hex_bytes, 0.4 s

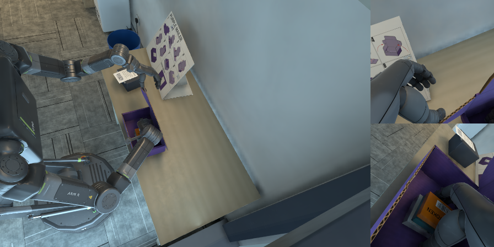R -64 1067 546, 3 100 5, -38 -4 92, 96, tips 15 -12 123, 21 105 125, 5 104 125, -13 106 122, -28 104 102. L -41 911 725, 21 92 -32, -92 7 -38, 49, tips 15 -15 124, 21 -79 125, 4 -79 126, -12 -80 122, -27 -82 109. Base. Camera 1862, 12 86 50, 99 -14 0

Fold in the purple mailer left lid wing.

8057FF8048008008000008008008008008008007F380F7F98008008008008008009019DF85C85D9B78307B5800800800800800800800800800800800800800800800800800800
